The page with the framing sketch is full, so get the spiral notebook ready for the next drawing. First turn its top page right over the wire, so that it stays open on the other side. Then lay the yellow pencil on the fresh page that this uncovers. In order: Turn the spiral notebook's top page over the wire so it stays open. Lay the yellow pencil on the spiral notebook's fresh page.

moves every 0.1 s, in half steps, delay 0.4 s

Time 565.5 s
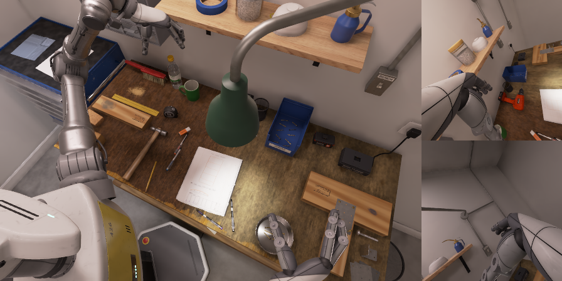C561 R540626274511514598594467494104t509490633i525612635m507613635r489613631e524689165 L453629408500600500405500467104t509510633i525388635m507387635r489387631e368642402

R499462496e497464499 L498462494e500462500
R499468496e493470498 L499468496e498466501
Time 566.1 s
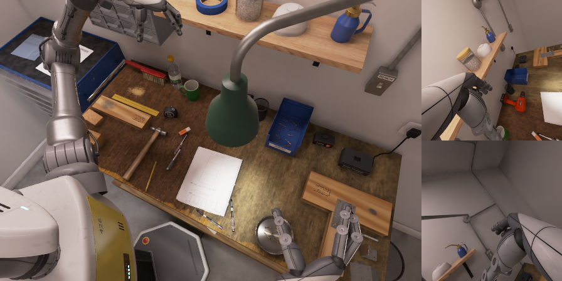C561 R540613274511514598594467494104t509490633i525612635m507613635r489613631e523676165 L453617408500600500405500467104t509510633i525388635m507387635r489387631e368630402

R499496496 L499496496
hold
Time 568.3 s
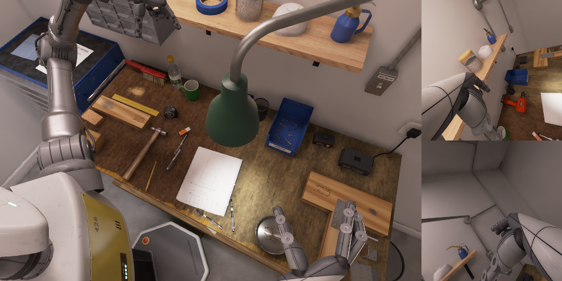C561 R540609274511514598594467494104t509490633i525612635m507613635r489613631e523672164 L453613408500600500405500467073t509510633i516388634m506453580r490457571e368626402

L521604529510464499500t501498499i500510492
L517610524512466498500t501495499i500510490
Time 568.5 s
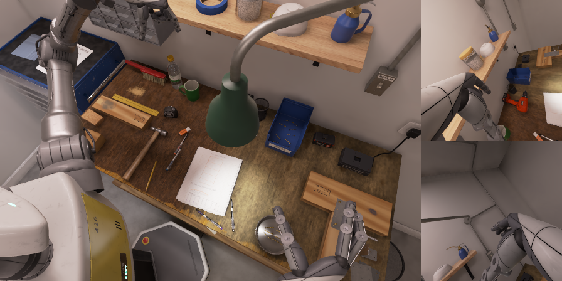C561 R540609274511514598594467494104t509490633i525612635m507613635r489613631e523672164 L454617410500600500408500462064t509505634i517397635m506453580r490457571e367628401

L515610518512472498500t502491496i500509493
L514612510515478499500t502490493i500504497e484520491
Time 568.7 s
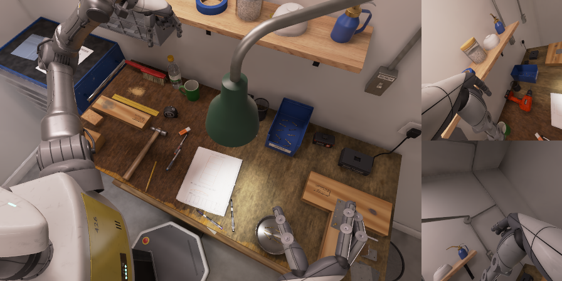C561 R540609274511514598594467494104t509490633i525612635m507613635r489613631e523672164 L456626413500600501413501451053t511498635i516404635m506453580r490457571e365631401

L512612504516482499500t502490490i500503499e484516491
L511612496516486497500t502491492i500502500
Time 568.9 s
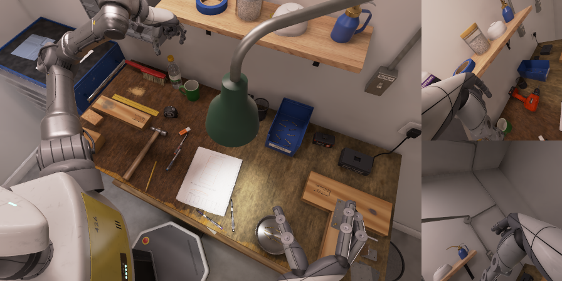C561 R540609274511514598594467494104t509490633i525612635m507613635r489613631e523672164 L458634416500600503418502443050t511498634i517410632m506453580r490457571e363635400

L509614489516490497500t501493498i501504499
L507612478516496497500t500490501i502513496m500500498r500500498
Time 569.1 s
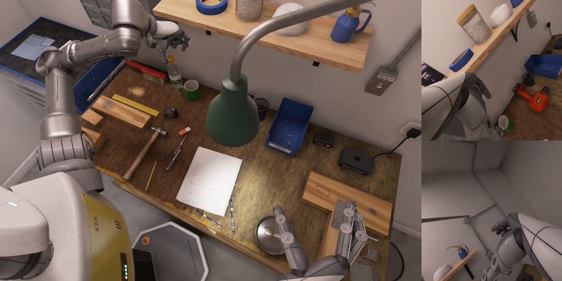C561 R540609274511514598594467494104t509490633i525612635m507613635r489613631e523672164 L460648419500600508427505432040t512492633i517418624m506453580r490457571e361638399

L508610470513502495500t500502500i500499500m501500500r499500500
L508608461511506496500t500501498i499496501m500500501r500500501e498556488
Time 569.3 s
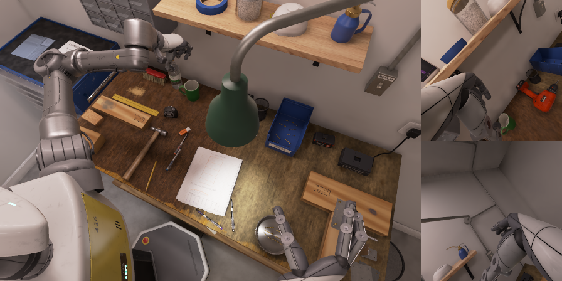C561 R540609274511514598594467494104t509490633i525612635m507613635r489613631e523672164 L462660421499599513432509427032t513485627i517419624m506453580r490457571e360640398

L506604456511510496500t500502498m500500501r500500501e496564482
L505600447509514495500t500501500i500501500e493576473
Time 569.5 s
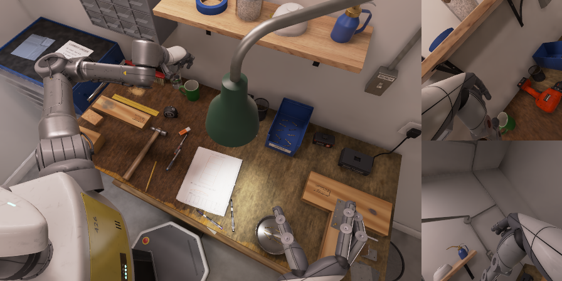C561 R540609274511514598594467494104t509490633i525612635m507613635r489613631e523672164 L463672420499598518435513425026t515480623i517422623m506453580r490457571e359643397

L505598441504516494500t500498499i500499500e488580466
L502594434502520493500i500499500e484574459
